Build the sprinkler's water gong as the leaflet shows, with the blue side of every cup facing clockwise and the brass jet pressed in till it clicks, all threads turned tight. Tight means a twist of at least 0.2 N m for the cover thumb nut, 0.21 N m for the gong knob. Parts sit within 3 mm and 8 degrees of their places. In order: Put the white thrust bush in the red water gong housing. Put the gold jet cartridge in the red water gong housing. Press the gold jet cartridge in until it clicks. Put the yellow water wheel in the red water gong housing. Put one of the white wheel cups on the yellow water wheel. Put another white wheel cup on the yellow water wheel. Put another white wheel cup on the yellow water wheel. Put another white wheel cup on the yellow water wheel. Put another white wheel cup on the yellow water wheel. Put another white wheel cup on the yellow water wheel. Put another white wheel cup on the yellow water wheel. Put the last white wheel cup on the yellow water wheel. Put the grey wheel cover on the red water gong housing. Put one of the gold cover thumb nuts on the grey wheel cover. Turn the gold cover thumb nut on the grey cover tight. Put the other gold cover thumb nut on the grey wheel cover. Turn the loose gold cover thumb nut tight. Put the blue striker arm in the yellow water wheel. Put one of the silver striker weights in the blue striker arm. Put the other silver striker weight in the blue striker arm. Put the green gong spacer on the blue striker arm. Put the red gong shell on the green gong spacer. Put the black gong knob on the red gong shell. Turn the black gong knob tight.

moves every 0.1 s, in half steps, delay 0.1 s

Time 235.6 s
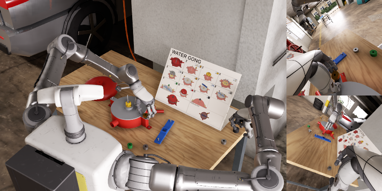C538 R599772527499600500442499581024t515523622i517578624m507547580r489544572e590732425 L495796588499600500413499549037t514475634i526423635m507423636r489456571e404698590

L500498496500388498500
L502496496500388498500e561436467
L500496498502390498500e560462475
L496498500502390500500e551500490
L494502499502388500500e546538506
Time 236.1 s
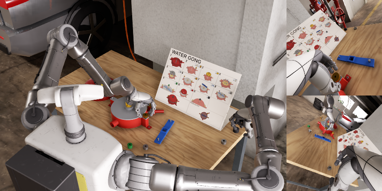C538 R599772527499600500442499581024t515523622i517578624m507547580r489544572e590731425 L496795587501600499413500451036t514475634i526423635m507423636r489456571e411682584

L494502498502390502500e553554508
L496502498502390504500
L498500496502390504500
L500498496502390502500e595512468
L498498498502396502500
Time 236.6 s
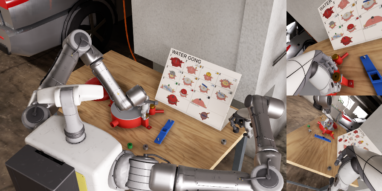C538 R599772527500600500442500581024t515523622i517578624m507547580r489544572e590732425 L496796587501600499498499400036t514475634i526423635m507423636r489456571e427690583

L496498500502430502500
L496500498
hold
hold
Lt500499500i500501500m500502500
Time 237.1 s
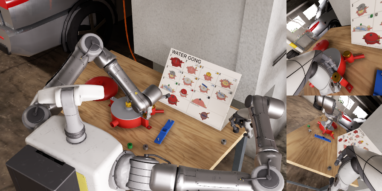C538 R599772527500600500442500581024t515523622i517578624m507547580r489544572e590732425 L496796587500600500547500412036t514475634i526423635m507423636r489456571e437692579

Lt501496500i500505500m500505500
Lm500506500
Lt501496500i500505500m500506500
Lt501497500i500505500m500506500
Lt500497500i500505500m500506500
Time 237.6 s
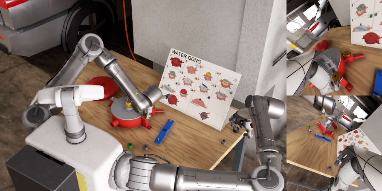C538 R599772527499600500442499581024t515523622i517578624m507547580r489544572e590732425 L496796587500600500547500412027t515471634i526428635m507429636r489456571e438693579

Lt501497500i500505500m500506500
Lt500501500i500505500m500501499
Lt500497499i499502499m500503498
Lt501488497i498505498m499507497r500500498
Lt502483495i498507497m499510496r500500497
Lt501484496r500500497
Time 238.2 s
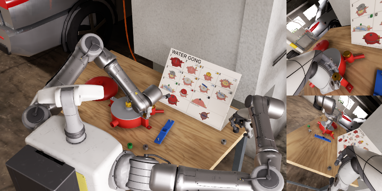C538 R599772527499600500442500581024t515523622i517578624m507547580r489544572e590732425 L496796587500600500547500412020t515469634i526433635m507433635r489456570e438693579

L496498500500504500500t501485496r500500497
L498498500500542500500t501485496r500500497e479492508
L498498498500586500500t501485496m500508497r500500497
L496496498500608498500t501484496i499507498m500509497r500499497e421490529
L494498498498612498500t501482495i499509498m500510496r500499497
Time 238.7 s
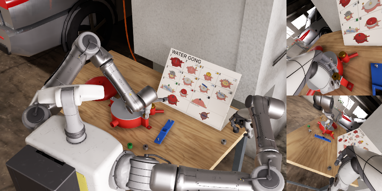C538 R599772527499600500442499581024t515523622i517578624m507547580r489544572e590731425 L496796587499600500516501401019t515468634i525434635m506434635r489456565e432691581

L494498498498614500500t501480493i499510497m500511495r500499497e397506533
L494498499498614498500t501479493i498511496m500512494e397510527
L494498499498614498500t501479493m500512495r500499498
L492498499498612498500t501480493e427508512
L494498500498612498500t501480494r500499499e462498503
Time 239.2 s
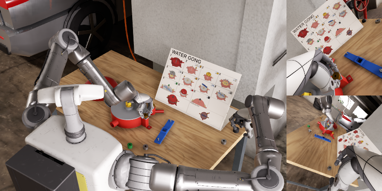C538 R599772527499600500442499581024t515523622i517578624m507547580r489544572e590732425 L496796587499600500421500438018t516467634i526433635m507434636r489455561e407691588

L494498501498614498500t500480493i498512496
L494498501498614500500t500481493m499513494r500499500
L496498504498612500500t500481494e557506495
L498496502498612500500t500481494e556540507
L498496502498614500500t500481494e551576516
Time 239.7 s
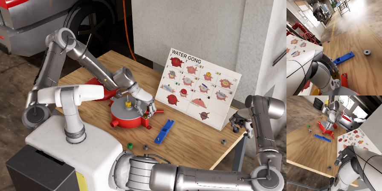C538 R599773527499600500442499581024t515523622i517578624m507547580r489544572e590732425 L496796587500600501408500539018t516467633i526433635m507433636r489453560e408690587

L496498506500614502500t500480494e563584511
L496498506500612502500t500480494e582576499
L498498504500612502500t500481494e596564486
L498498504500612502500t500482494
L500498504502612502500t500482494
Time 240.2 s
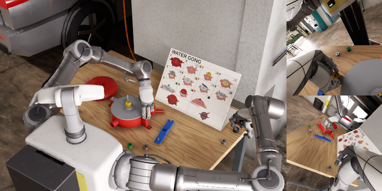C538 R599772527500600500442499581024t515523622i517578624m507547580r489544572e590731425 L496796587501600500491500600018t516466634i526432635m506432636r489453560e425707588

L500498502502612502500t499482494m500514494
L498498500502612502500t499482494
L496498500502606502500t499481493e570486456
L496496500502570502500t499481493
L498496502502528502500t499480493i499510497
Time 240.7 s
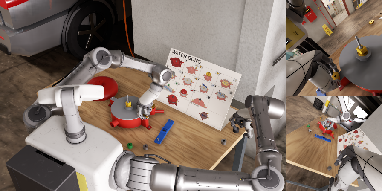C538 R599772527499600500442500581024t515523622i517578624m507547580r489544572e590731425 L496796587501600499581500558018t516468634i526434635m507433636r489453560e446708578

Lt500479493m499512495
Lt499479493
Lt499483495i498507498m499510496
L498498502502494500500t500494498i499503499m500504498
L498498502502490498500t500501500i500500499m501500500
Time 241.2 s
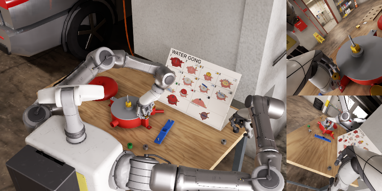C538 R599772527499600500442499581024t515523622i517578624m507547580r489544572e590731425 L496796587500600499588501548018t516468634i526434635m506434636r489453560e448707577

L498496502500480498500i500499500m501500500
L498498500500464498500t500501500m501500500
L500498502500436500500i500499500m500500499
L500498504500406498500t500502500i500498500m500498499
L500500502500392498500t499506500i500492500m499494499r500501503e435512537
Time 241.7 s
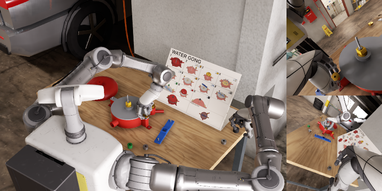C538 R599772527499600500442499581024t515523622i517578624m507547580r489544572e590731425 L496796587499600500570500571023t515470634i526432635m507430636r489453560e444709580

L498498500500388498500i500491500m499493498r500501505
L498496500498388498500t499503500m499494498r500501506
L498494498498388496500i500498500m500498500r500501506
L496496498498388496500m500501501r500501505e404470522
L496496498498390496500r500502504
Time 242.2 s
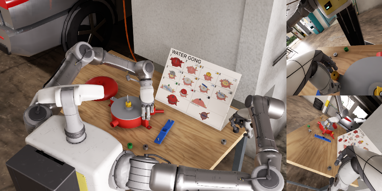C538 R599772527499600500442499581024t515523622i517578624m507547580r489544572e590732425 L495796588499600501477499597038t514476634i526423635m506421634r489455567e421707589

L498496498500388498500
L498496498500388498500
L500494496498388496500
L500496496498388496500
L500496496500388498500
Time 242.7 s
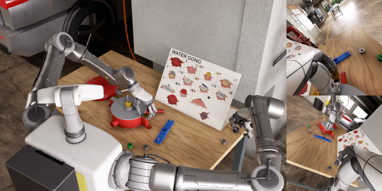C538 R599772527499600500442499581024t515523622i517578624m507547580r489544572e590732425 L495796587499600500405499531036t514476634i526423635m506423635r489457571e403695589

L502494498502388498500
L502494500502388498500e554468478
L500498500502390498500e540512497
L492502499502390500500e541542509
L494502499502388502500e568534498
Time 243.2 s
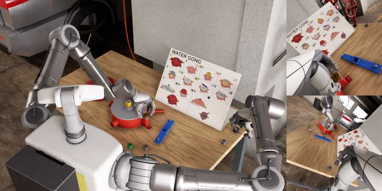C538 R599773527499600500442499581024t515523622i517578624m507547580r489544572e590732425 L496796587501600499425500434036t514476634i526423635m506423635r489457571e413684584

L496500498502388502500
L500500496502388502500e605504465
L500498498502390502500
L498498500502394502500
L496498500500430502500e554514478
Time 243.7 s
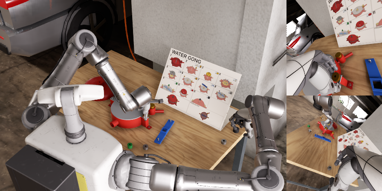C538 R599773527499600500442499581024t515523622i517578624m507547580r489544572e590732425 L496796587501600500518499402036t514476634i526423635m506423635r489457571e433689580

L496498498500472502500
hold
hold
Lm500501500
Lt501496500i500504500m500505500
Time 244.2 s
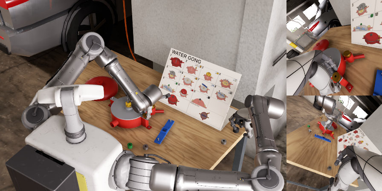C538 R598772527500600500442500581024t515523622i517578624m507547580r489544572e590731425 L496796587500600500547500412036t514476634i526423635m506423635r489457571e439690577

hold
Li499504500m500505500
Lt500497500i499504500m500505500
Li500504500m500505500
Lt500497500i500504500m500505500
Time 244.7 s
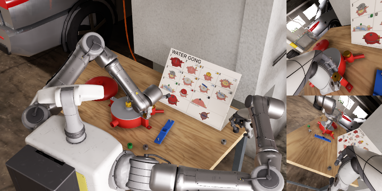C538 R599772527499600500442499581024t515523622i517578624m507547580r489544572e590732425 L496796587500600500547500412026t515472634i525428635m506430635r489457571e439690577

Lt500497500i500504500m500505500
Lt500499500i500504500m500500499
Lt500497500i500501500m500503499
Lt501483495i499507497m500509496r500500498
Lt502475492i498511496m500514495r500500497
L498498500500506500500t502476492r500500497
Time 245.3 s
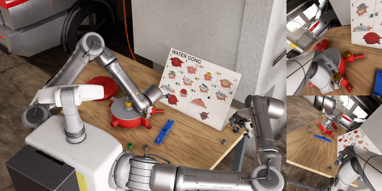C538 R599772527499600500442499581024t515523622i517578624m507547580r489544572e590732425 L496796587500600500547500412020t515469634i526433635m507433635r489457571e439690577

L498498500500540500500t502477492i498511496m499513494r500500497
L498498498500580500500t502477492r500500497
L496498498500600498500t503473490i498512496m499515493r500500497e429492528
L494498498500604498500t503470488i498514495m500516492r500499497
L494498498500606498500t503467486i497516494m500517492r500499497
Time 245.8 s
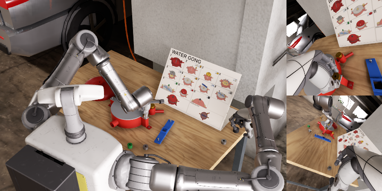C538 R599772527499600500442499581024t515523622i517578624m507547580r489544572e590732425 L496796587500600500499500400018t516468634i525434635m506434635r489457565e430688581

L494500498498606500500t503468487r500499497e388530541
L494498499498606500500t503468486
L494498499498606498500t503468487m498519491r500499498e416516519
L494500500498604498500t503468487i498517494
L494500501498604498500t503468487r500498499
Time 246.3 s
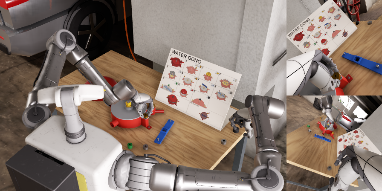C538 R599772527499600500442499581024t515523622i517578624m507547580r489544572e590732425 L496796587499600501415500447018t516467634i525433635m508434636r489455561e404692588

L494498501498604498500t503468487
L496498502498606500500t503469487e543490492
L498498502498604500500t503469487
L498498500498602502500t503468487e560534503
L498498500498590502500t503469487e547554510
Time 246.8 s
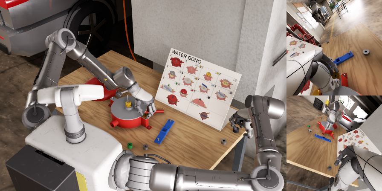C538 R599773527499600500442499581024t515523622i517578624m507547580r489544572e590732425 L496796587501600501409500541017t516467634i526433635m507434636r489453560e408690587

L496498500498574502500t503468487e537560511
L496498500500566502500t503468487m499518491e533560509
L496498502500564502500t503468487
L496498502500562502500t503469486
L498498500500564500500t503469487
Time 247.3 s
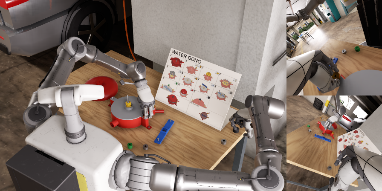C538 R599772527499600500442500581024t515523622i517578624m507547580r489544572e590732425 L496796587500600500458500591017t516466634i526433635m506434636r489453560e417703589

L496498500500564500500t503469487
L494500499500564502500t503469487i496519493m500517492
L492498499500564502500t503470487m500516492
L492498499500566502500t503470487i496520492m500514493
L490498501502566502500t503470487i497521492m500512494e550528480
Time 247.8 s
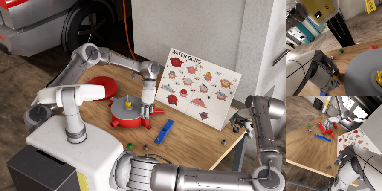C538 R599773527499600500442499581024t515523622i517578624m507547580r489544572e590731425 L497796587501600500516500599015t516466633i526431636m506438635r489453560e432708586

L488498501502564500500t503469487i497519493m500511494e546518480
L488498503502564500500t503470487i497520493e546506476
L488496505502564502500t503470487m501510494
L488496505502564502500t503470487
L487496507502562500500t503470488
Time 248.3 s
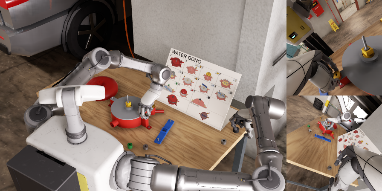C538 R599773526499600500442499581024t515523622i517578624m507547580r489544572e590731425 L497796586501600499569500572012t516465633i526430636m505443633r489453560e444711580

L485494509502540500500t503471488
Lt503471488
Lt503470487m500503498
L489496513502500500500t503470487
Lt503470487
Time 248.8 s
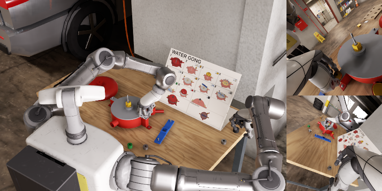C538 R599773527499600500442499581024t515523622i517578624m507547580r489544572e590732425 L497796586500600499588500548010t516465633i526430636m506448629r489453560e448709578

Lt502475491i498516495m500502499
Lt501490497i499506498m500501499
Lt500501500i500499500m500499500
hold
Lm500498500
Lt500500499i500499500
Lt500502500i500498500m500495501
Lt499506500i500494500m501486503r500501503
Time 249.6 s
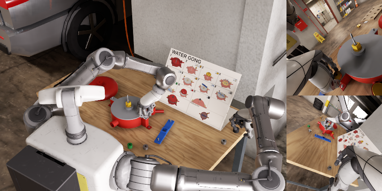C538 R599773527499600500442499581024t515523622i517578624m507547580r489544572e590732426 L497796586500600499588500548014t516468633i526428636m505448629r489453560e448709577

Lt499509500i500493499m501474504r500501505
Lt498510500i500492499m502466505r500501506
Lt499507501m503462506r500501506
L487500507r500501505
L498498498500496500500i500501500m500500501r500502504
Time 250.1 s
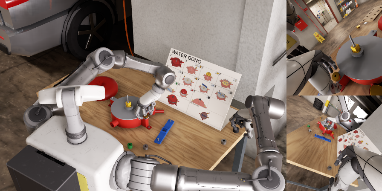C538 R599772527499600500442499581024t515523622i517578624m507547580r489544572e590732426 L496796588500600500587500548046t514479634i526418635m507415634r489455567e447708578

L503492494500462500500i500501500m499510501
L501488494500424498500m499510501
L496486500500404498500m500505500e449510532
L494486501500400498500e439500533
L496484500498398498500e427494534
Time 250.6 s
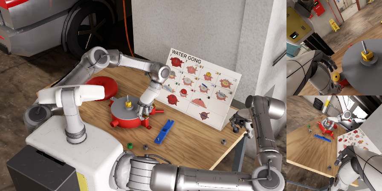C538 R599773527499600500442499581024t515523622i517578624m507547580r489544572e590732425 L496794587500600501556500583046t514480634i526418635m507418636r489457571e440710582

L498484498498398498500
L498488498498398498500
L498494498498398498500
L498496500498398498500
L498496500500398498500e421468507
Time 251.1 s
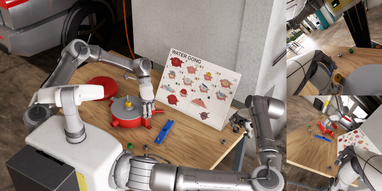C538 R599772527499600500442499581024t515523622i517578624m507547580r489544572e590732425 L496792587499600501466499594046t514480634i526418635m507418635r489457571e417705590

L498496498500398496500
L496498498500398496500
L496498498500398498500
L498496498500398498500
L500496498500400498500
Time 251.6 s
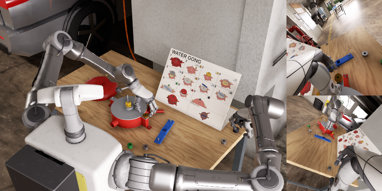C538 R598772527499600500442499581024t515523622i517578624m507547580r489544572e590732425 L496792587499600500404499527046t514480634i526418635m507418635r489457571e402692589

L500496500500400498500
L500496500502398498500e570446460
L494494501504404498500e552476476
L472486498504448502500e500494496
L456472494502500502500e445500509
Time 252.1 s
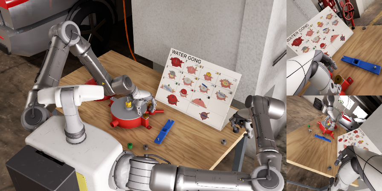C538 R599773527499600500442499581024t515523622i517578624m507547580r489544572e590732425 L497791587501600499420500440046t514480634i526418635m507418635r489457571e415676580

L439468491502534500500e402504516
L427470488502554500500
L423476487500562500500
L427480486498564500500
L431484488498562502500
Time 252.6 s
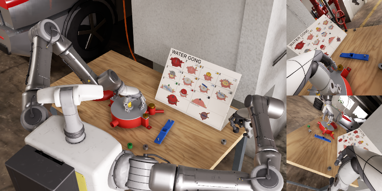C538 R598772527499600500442499581024t515523622i517578624m507547580r489544572e590732425 L481784585500600501406501465046t514480634i526418635m507418635r489457571e390676582

L435484489498562500500
L433484488498564500500e440510493
L427486488500564502500e436530499
L417490489500562504500e430540498
L415490489498560502500e430548498
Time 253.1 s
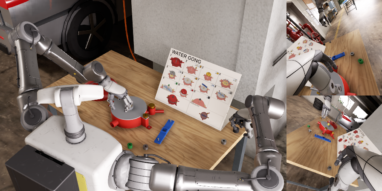C538 R599772527499600500442499581024t515523622i517578624m507547580r489544572e590732425 L463780581501600501403501524046t514480634i526418635m507418635r489457571e370678579

L423490488498548502500e440542495
L437490491498534504500e456530494
L462494495498520504500
hold
hold
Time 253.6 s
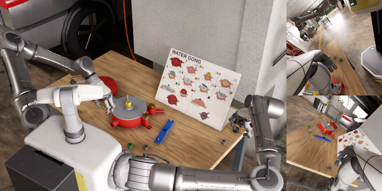C538 R598772527500600500442500581024t515523622i517578624m507547580r489544572e590732425 L445778579501600501419500559046t514480634i526418635m507418635r489457571e354687577

hold
hold
B500505498
B500515495
B500526492
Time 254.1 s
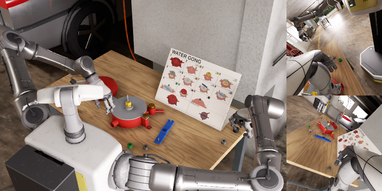C538 R598772527499600500442499581024t515523622i517578624m507547580r489544572e590732425 L445778579500600500420500560046t514480634i526418635m507418635r489457571e354687577

B499537489
B499546486
B500554483
B500560482
B500563480
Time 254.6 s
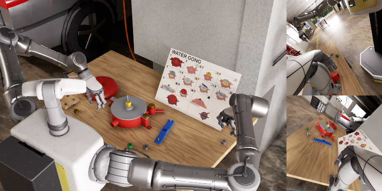C538 R583772530500600500446499584024t515523622i517578624m507547580r489544572e570732430 L433778589500600500422500563046t514480634i526418635m507418635r489457571e342687592

B500565479
B500565480
B499563481
B499558482
B500552484
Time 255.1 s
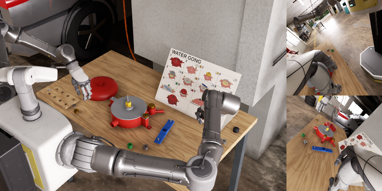C538 R559772538500600500452500588024t515523622i517578624m507547580r489544572e539732438 L414778608500600500427500569046t514480634i526418635m507418635r489457571e324687617

B500544486
B500535489
B500524492
B500513496
hold
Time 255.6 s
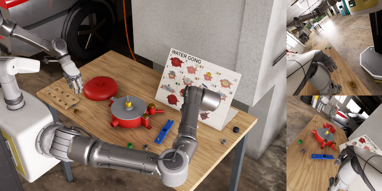C538 R544772544500600500457500590024t515523622i517578624m507547580r489544572e520732444 L403778621500600499431501572046t514480634i526418635m507418635r489457571e313687634

hold
hold
hold
hold
L498526500t500498500i500501500m500502500e505522512
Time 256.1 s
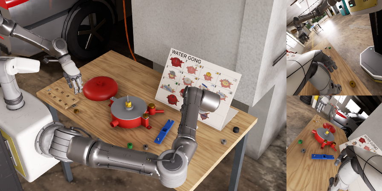C538 R545773543499600500457499590024t515523622i517578624m507547580r489544572e519732445 L403778620500600500431500572046t514480634i526418635m507418635r489457571e313687635

L500556496t500497500m500501500e512550523
L502582496t501486497i499507499m500506498r500500498e519562528
L504594498t500499500i500502500m500502500r500500501
L502584496t500491498i500504499m500505499r500500499
L502564496t499505501i500498501m500499501r500500501
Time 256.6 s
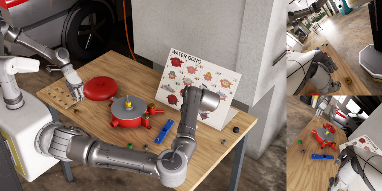C538 R544772543500600500457500590024t515523622i517578624m507547580r489544572e519732445 L403794620499600500431500572033t515472633i525423635m507423634r489457570e316698640

L500532496m500498501
L498508498t499506501
hold
hold
hold
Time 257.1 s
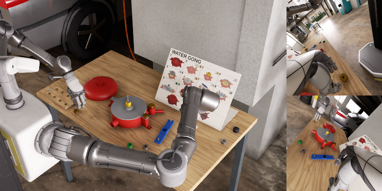C538 R544772543500600500457500590024t515523622i517578624m507547580r489544572e519731445 L404803620500600500431500572039t514477634i525421636m507421635r489457571e319703642

hold
hold
L500498498
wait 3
L489506491
L482516484
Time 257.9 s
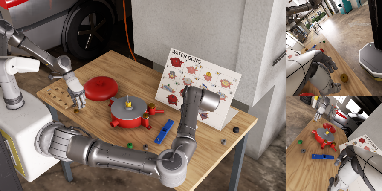C538 R544772543500600500457500590024t515523622i517578624m507547580r489544572e519732445 L404803620500600500431500572040t514477634i525421636m507421635r489457571e319703642

L485528485
L491534493
L494530497502502500500
L498520498
L498510498
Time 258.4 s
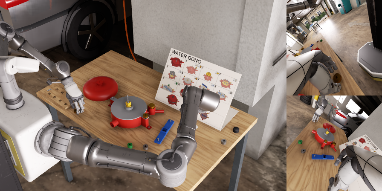C538 R544772543500600500457500590024t515523622i517578624m507547580r489544572e519732445 L401810617500600500431500573040t514477634i525421636m507421635r489457571e319707643

hold
hold
Lt500498500i500503500m500502500
Lt501495500i500506500m500505500
Lt501495500i500506500m500505500
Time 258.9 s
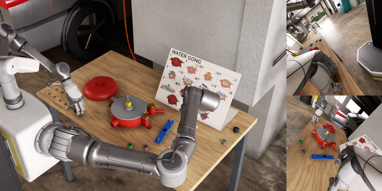C538 R544772543500600500457500590024t515523622i517578624m507547580r489544572e519731445 L401812617500600501432499573039t514476634i525422636m507422635r489457571e319708643

Lt501496500i500506500m500505500
Lt501496500i500506500m500505500
Li500506500m500505500
Lt501496500i500507500m500505500
Lt500501500i500502499m500506500
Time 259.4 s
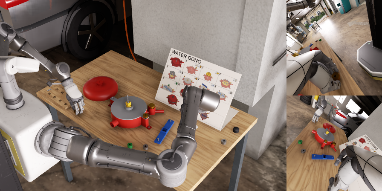C538 R544772543500600500457500590024t515523622i517578624m507547580r489544572e519732445 L401812617500600501432499573023t515470634i525431636m507430636r489457571e319708643

Lt500497499i500503499m500501499
Lt501492498i500504498m500502498r500499498
Lt501490498r500500497
Lt501491498i499504499r500500497e510496501
Lt501493498r500500497e514488501
